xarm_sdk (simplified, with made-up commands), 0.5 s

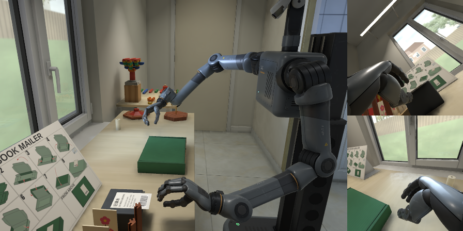R 659 -258 812, -9 67 -74, 99 13 -1, 26, tips 16 25 124, 25 68 124, 6 68 124, -14 68 121. L 522 404 788, 91 2 -41, -41 -1 -91, 25, tips 17 -26 124, 25 -68 125, 6 -68 125, -14 -68 121. Base. Camera 467 1025 1242, 5 -96 -29, -100 -6 1
right.set_servo_cartesian([658.7, -258.2, 811.6, -179.5, -42.3, 97.3])
right.set_gripper_position(232)
right.move_thumb(16.4, 25.1, 123.6)
right.move_index(25.4, 67.7, 124.4)
right.move_middle(5.6, 68.1, 124.4)
right.move_ring(-14.4, 67.7, 120.6)
left.set_servo_cartesian([521.9, 404.2, 788.3, -114.3, 0.1, -88.9])
left.set_gripper_position(225)
left.move_thumb(17.1, -25.9, 123.7)
left.move_index(25.4, -67.8, 124.8)
left.move_middle(5.6, -68.0, 124.9)
left.move_ring(-14.5, -68.2, 120.8)
base.move(0.0, 0.0, 0.0)

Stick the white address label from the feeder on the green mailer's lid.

right.set_servo_cartesian([658.7, -257.8, 811.5, -179.4, -42.3, 97.3])
right.set_gripper_position(231)
right.move_thumb(16.3, 25.2, 124.0)
right.move_index(25.4, 67.5, 124.4)
right.move_middle(5.6, 67.6, 124.3)
right.move_ring(-14.8, 67.8, 120.6)
left.set_servo_cartesian([543.5, 404.8, 779.0, -114.3, 0.1, -88.9])
left.move_thumb(17.1, -25.8, 123.7)
left.move_index(25.4, -68.1, 125.1)
left.move_middle(5.6, -67.2, 124.8)
left.move_ring(-14.0, -68.3, 120.7)
